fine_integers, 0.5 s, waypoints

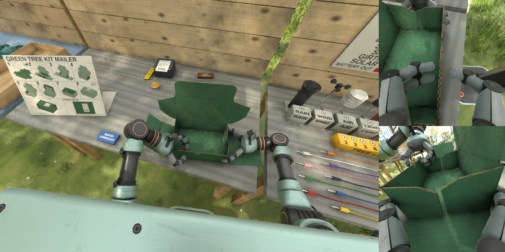R 456 -106 36, -3 98 -19, 99 0 -14, 126, tips 0 -90 135, 12 94 134, -12 94 134. L 376 51 63, 0 -74 -67, -100 0 0, 25, tips 0 22 129, 12 -20 130, -12 -20 130. Base. Head 7 56. Camera 122 7 660, 55 7 -83, 12 -99 0
45621,-10593,3593,-14004,-12502,-9994,12610,0,-9002,13531,1152,9425,13426,-1151,9440,13365,37614,5072,6254,17286,-17267,7709,2467,0,2180,12873,1152,-1988,12992,-1151,-2006,12979,0,0,0,1200,9803

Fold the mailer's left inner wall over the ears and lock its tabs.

45635,-10553,3562,-14042,-12448,-9958,12610,0,-9169,13375,1151,9628,13310,-1151,9619,13221,39230,12738,11391,15289,-20258,8742,1969,0,1911,12974,1151,-1777,13098,-1152,-1786,13089,2,-7,-2,1181,9800
